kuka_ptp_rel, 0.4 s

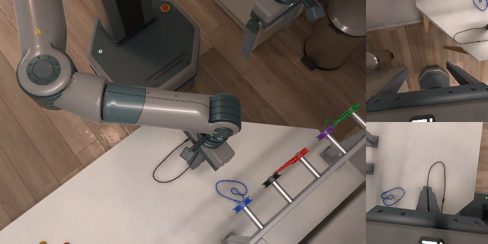R joints 84 31 -92 77 -105 94 -42, 712 -281 26, 0 -26 -97, -100 3 -1, 4. L joints 96 20 -88 96 -84 94 -104, 601 41 169, 0 0 -100, 0 -100 0, 128. Torso joints 645. Camera 834 -409 889, -25 19 -95, 63 78 -1

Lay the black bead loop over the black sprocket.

R: PTP_REL {A1 4.04, A2 3.22, A3 1.96, A4 9.13, A5 1.71, A6 3.81, A7 5.13}
R: GRIP(6.4)
